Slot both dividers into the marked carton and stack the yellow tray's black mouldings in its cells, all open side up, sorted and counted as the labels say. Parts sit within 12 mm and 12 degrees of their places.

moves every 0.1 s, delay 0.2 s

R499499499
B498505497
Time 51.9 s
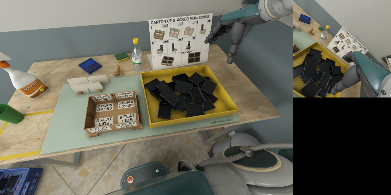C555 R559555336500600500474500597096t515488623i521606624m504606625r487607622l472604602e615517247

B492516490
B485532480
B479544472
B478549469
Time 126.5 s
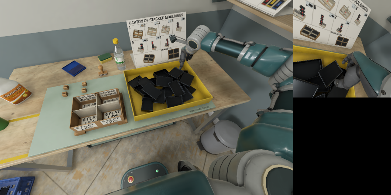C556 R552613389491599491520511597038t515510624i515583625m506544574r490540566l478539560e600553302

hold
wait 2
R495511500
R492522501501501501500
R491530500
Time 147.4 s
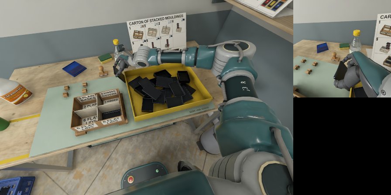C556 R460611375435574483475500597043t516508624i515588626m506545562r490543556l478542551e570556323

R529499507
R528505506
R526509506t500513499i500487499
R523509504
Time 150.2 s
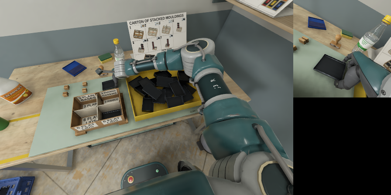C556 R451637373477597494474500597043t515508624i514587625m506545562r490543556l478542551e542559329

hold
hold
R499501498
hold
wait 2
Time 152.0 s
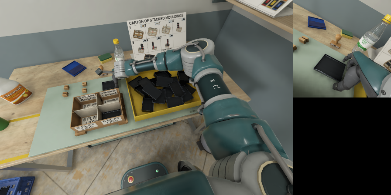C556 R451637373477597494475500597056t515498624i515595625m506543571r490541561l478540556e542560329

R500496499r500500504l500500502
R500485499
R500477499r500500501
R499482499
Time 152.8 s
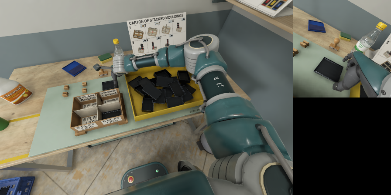C556 R451631373477597494474500597056t515498624i515595625m506544574r490540566l479539560e543556329

R499473498499511497500t500508500i500493500
R495473498498521494500t500509500i500492500
R493487497496530492500t500511501i500490501m500500499r500500499l500500499e460491499
R489496496496535491500t500502500i500498500m500500501r499500500l500499500e449494496
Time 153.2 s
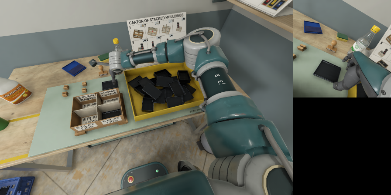C556 R451623373481598495495504600045t515506624i515588625m506544574r490540566l479539560e539551329

R488498496497536491500t500501500i500499500r499500500
R488499495498536491500t501512499i501487499m500500499r500500499l500500499
R487499495499536491500t500501500i500499500m501500500r501500500l500501500
R486499495501537492500t500507500i500493500m500500499
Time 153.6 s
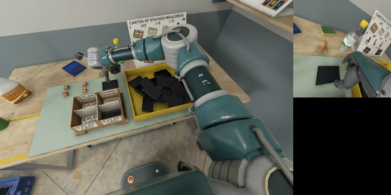C556 R448622372490599497537506593039t515510624i515583626m506544574r490540566l479539559e519550327

R487500494502535492500t499496500i499505500m500500501r500500501l500500501e442533474
R493501494501523495500e462530481
Rt500496500i500504500
hold
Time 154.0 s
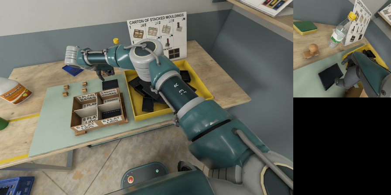C556 R444622371500600500574500567037t515512624i515582625m506544574r490540566l478539560e500559319

hold
hold
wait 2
R501498499
hold
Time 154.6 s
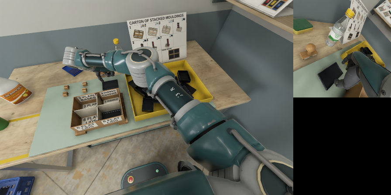C556 R443622371500600500574500567038t515510625i515583626m506544574r490540566l478539560e499560319

hold
hold
R498512499e494514495
R496524498500501499500e489522489
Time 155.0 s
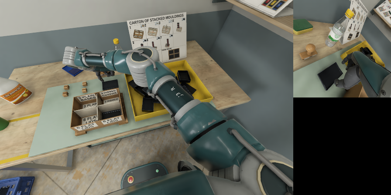C556 R444622371500600500574500567038t515510625i515583626m506544574r490540566l478539560e499560319

R496531497
R496528498
R499521498
R500513498e496514494
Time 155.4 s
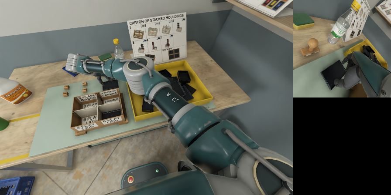C556 R442633371501600500575499566038t515510625i515583626m506544574r490540566l478539560e495568315

R501505499
hold
hold
hold
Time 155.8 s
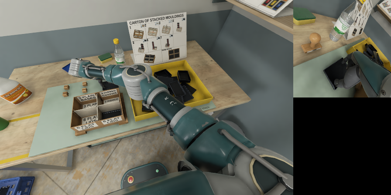C556 R442636371501600500575499566038t515510625i515583626m506544574r490540566l478539560e494571314

R500501499
hold
R500501498
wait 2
R501500499
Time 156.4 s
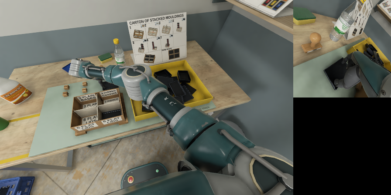C556 R442637371501600500575499566038t515510625i515583626m506544574r490540566l478539560e494572314

hold
hold
R500500499
R500501499
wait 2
R501501498
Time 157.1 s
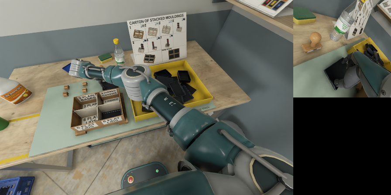C556 R442637371501600500575499566038t515510624i515583626m506544574r490540566l478539560e493572314

R501502498
hold
R500502499500500500500
hold
hold
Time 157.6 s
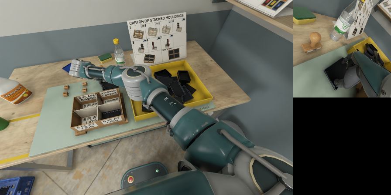C556 R442637371500600500575500566038t515510624i515583626m506544574r490540566l478539560e494572314

R501502498
hold
hold
Rt499491501i503508500
Rt498492501
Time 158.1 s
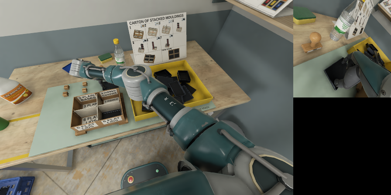C556 R442637371500600500575500566039t515510624i515583626m506544574r490540566l478539560e494572314

Rt498491500i504508499
Rt497487498i504508499
Rt496484497
Rt496484497i502503500
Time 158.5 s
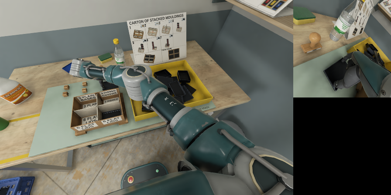C556 R442637371500600500575500566050t514503625i519593625m506544574r490540566l478539560e494572314

Rt496485497i501503500
Rt497484496
Ri501507499
Rt499493498i501508499
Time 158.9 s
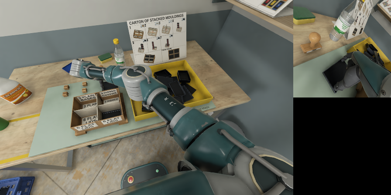C556 R442637371501600501575499566056t510497625i521592626m506544574r490540566l478539560e494572314

Rt501498499i502508499
hold
hold
R500501499
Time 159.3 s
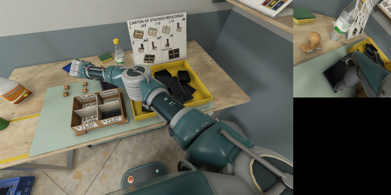C556 R442637371500600500575500566055t510499625i522593626m506544574r490540566l478539560e494572314

R500500499
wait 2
Rt501494499i500502500
Rt501491498i500506499
Rt501488497i500507498
Rt501486496i500508498
Rt502485496
Rt502488497
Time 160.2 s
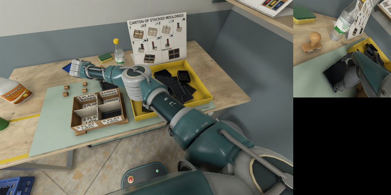C556 R442637371500600500575500566056t511497624i521592626m506544574r490540566l478539560e494572314

Rt503492499i501508499
R500500498
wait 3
R500497499
R500494499
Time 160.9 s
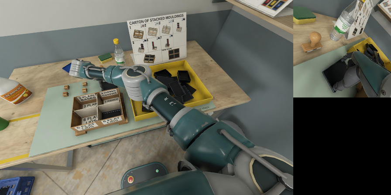C556 R442637371500600500575499566056t513497625i522592626m506544574r490540566l478539560e494572314

R501494499
hold
hold
R500499499
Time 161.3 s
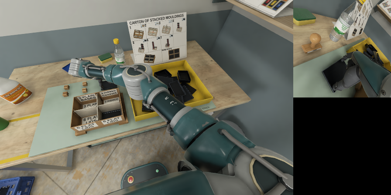C556 R442636371500600500575500566056t514497625i522592626m506544574r490540566l478539560e494571314

hold
hold
hold
hold
